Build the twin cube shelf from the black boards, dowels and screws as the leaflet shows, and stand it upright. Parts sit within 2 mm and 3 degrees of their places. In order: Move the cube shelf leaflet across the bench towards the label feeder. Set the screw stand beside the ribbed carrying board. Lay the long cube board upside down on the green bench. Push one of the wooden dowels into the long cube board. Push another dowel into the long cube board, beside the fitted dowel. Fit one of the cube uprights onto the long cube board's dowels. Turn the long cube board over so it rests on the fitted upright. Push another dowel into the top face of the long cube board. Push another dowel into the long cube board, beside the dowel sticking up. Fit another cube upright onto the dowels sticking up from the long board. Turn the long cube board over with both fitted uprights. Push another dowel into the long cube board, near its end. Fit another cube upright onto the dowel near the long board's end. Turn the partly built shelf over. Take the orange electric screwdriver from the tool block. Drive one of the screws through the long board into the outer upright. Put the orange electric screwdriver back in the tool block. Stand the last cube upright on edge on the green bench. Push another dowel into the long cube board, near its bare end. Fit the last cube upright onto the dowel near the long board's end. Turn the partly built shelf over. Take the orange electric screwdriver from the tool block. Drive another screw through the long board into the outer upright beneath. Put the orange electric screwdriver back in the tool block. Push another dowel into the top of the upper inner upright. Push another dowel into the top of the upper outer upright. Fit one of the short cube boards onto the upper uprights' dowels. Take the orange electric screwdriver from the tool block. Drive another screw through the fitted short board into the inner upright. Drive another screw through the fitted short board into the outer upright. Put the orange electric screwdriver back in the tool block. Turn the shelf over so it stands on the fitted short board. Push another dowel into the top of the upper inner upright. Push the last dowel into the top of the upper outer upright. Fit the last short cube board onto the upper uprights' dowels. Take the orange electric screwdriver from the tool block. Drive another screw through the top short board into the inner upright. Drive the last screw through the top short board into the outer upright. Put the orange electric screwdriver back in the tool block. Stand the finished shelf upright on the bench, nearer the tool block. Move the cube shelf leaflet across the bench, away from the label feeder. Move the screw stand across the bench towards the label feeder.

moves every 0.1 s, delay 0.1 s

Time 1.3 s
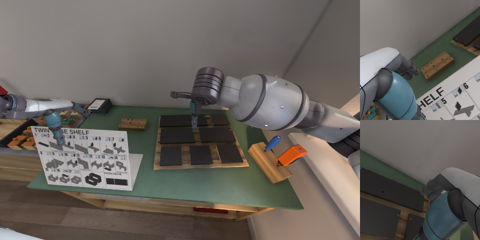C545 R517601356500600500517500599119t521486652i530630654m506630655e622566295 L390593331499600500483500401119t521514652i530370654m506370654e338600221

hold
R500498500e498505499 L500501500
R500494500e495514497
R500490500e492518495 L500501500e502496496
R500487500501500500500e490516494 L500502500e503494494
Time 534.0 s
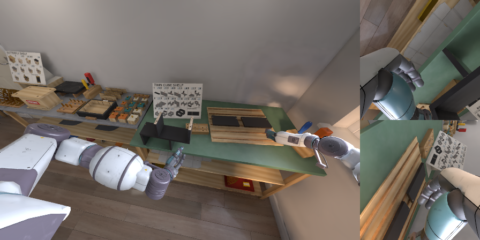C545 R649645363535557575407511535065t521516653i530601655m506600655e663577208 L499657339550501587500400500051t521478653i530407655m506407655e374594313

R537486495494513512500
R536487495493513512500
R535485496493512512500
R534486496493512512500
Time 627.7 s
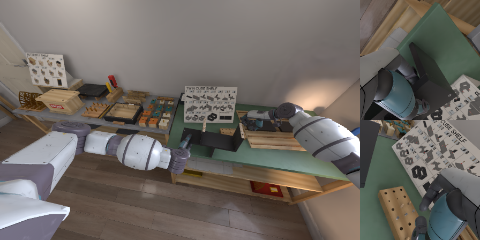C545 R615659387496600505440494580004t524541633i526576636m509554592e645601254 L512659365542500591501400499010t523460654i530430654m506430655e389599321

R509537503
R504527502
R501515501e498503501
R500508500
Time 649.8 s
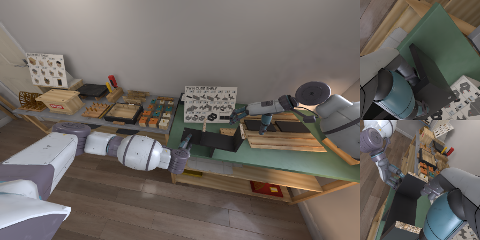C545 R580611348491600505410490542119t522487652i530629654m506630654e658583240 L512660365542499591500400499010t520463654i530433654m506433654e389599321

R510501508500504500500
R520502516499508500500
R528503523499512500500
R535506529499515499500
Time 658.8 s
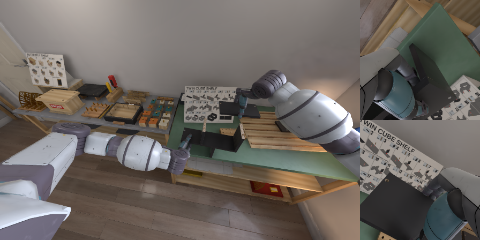C545 R581613384502600502517498599104t521498654i529622655m505622654e644591268 L512660365542499591500400499010t520464655i530434653m506433654e389599321

R449490482
R448495481499502500500t503545498e482506522
R448500481
R451504482499501500500
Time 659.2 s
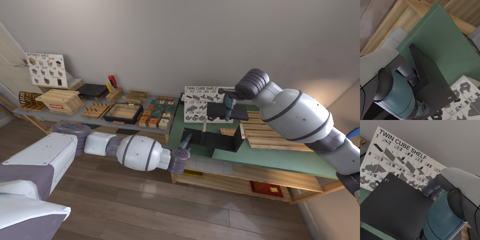C545 R560609376502600502520498598104t522498654i529622655m505622654e637593275 L512660365542499591500400499010t520464655i530434653m506433654e389600321

R458510484499501500500
R468513488
R481513493500501500500
R490511496
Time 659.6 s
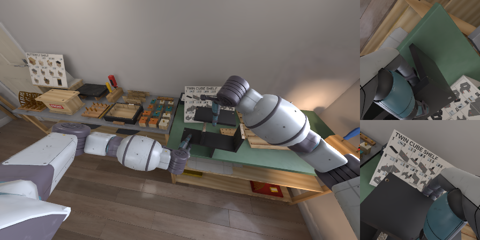C545 R544614370502600501521499598104t522498654i529622655m505622655e629598282 L512660365542499591500400499010t520464655i530434653m506433654e389600321

R497506499
R499503500
hold
hold
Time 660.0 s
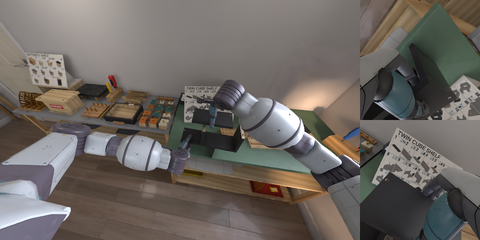C545 R543616370502600501521499598104t522498654i529622655m505622655e627601282 L512660365542499591500400499010t520464655i530434653m506433654e389599321

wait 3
R500498500
hold
hold
Rt501545498m501483500
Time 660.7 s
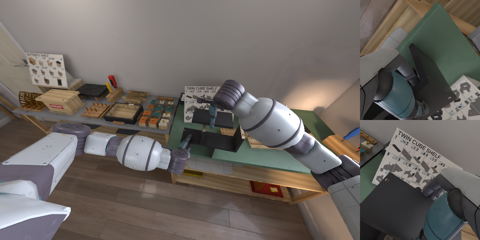C545 R543616370502600501521499598104t522498654i529622655m506622655e627601282 L512660365542499591500400499010t520464655i530434653m506433654e389599321

hold
R501500500
R505500497
R511501492
R517502487e517496483
R521503484500500501500
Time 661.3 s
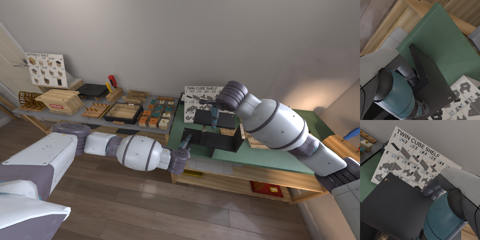C545 R546616368502600501521499598104t522498654i529621655m506622655e629600280 L512660365542499591500400499010t520464655i530434653m506433654e389599321

R524502483
R523503484
R519505487500501500500
R513506491
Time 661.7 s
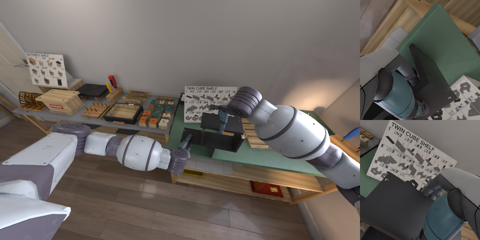C545 R555618361501600502522498598104t522498654i529621655m506622655e639599268 L512660365542499591500400499010t520464655i530434653m506433654e389599321

R507505495
R502503498499500500500
hold
R500500500
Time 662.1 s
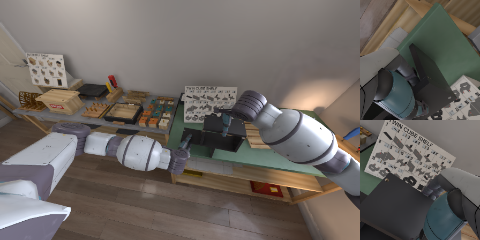C545 R557620359501600501522499598104t522498654i529621655m506622655e640599266 L512660365542499591500400499010t520464655i530434653m506433654e389599321

hold
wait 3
R500501500
R500503500
R500504500
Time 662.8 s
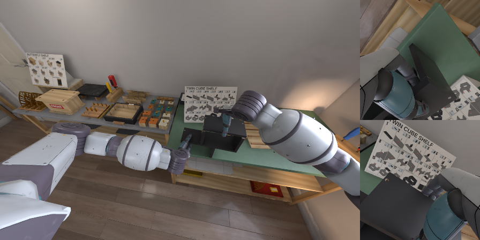C545 R557620359501600501522499598104t522498654i529621655m506622655e640599266 L512660365542499591500400499010t520464655i530434653m506433654e389599321

R500504500
R500504500
R500506500501500500500
R500507500
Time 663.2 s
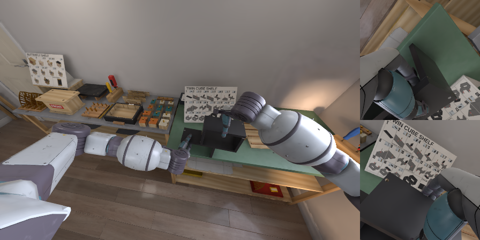C545 R557622359501600501522499597104t522498654i529621655m506622655e640600265 L512660365542499591500400499010t520463655i530434653m506433654e389600321

R500508500501500499500
R500509500501500499500
R500509500
R501509500
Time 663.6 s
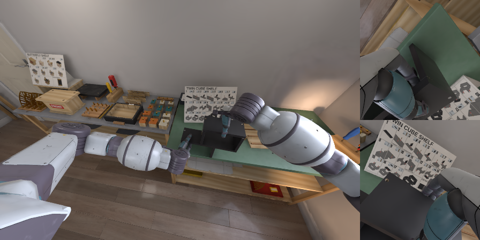C545 R557622359501600501523498597104t521498654i529621655m506622654e640600266 L512660365542499591500400499010t520464655i530434653m506433654e389600321

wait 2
R500511500502500500500
R500513500
R501514499502499499500
R501516500502499499500
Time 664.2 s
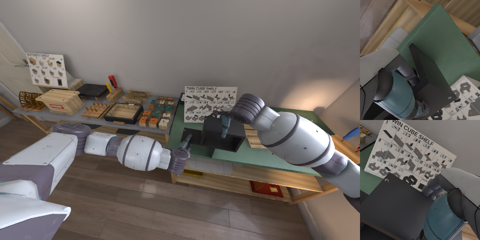C545 R557623360501600502523498597104t521497653i529621655m506622654e640601265 L512660365542499591500400499010t520464655i530434653m506433654e389600321

R500516500502500499500
R501516499502500499500
R501517500
hold
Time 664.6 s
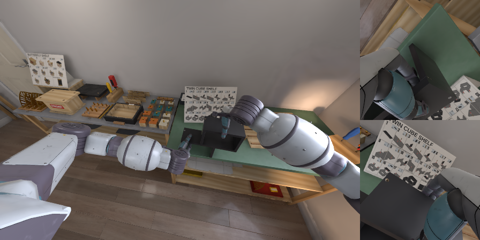C545 R557623360502600504523496597104t521497653i529621655m506622654e640601265 L512660366542499591500400499010t520464655i530434653m506433654e389600321

hold
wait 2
R501515500
R501511500e502500497
R501507500499500500500
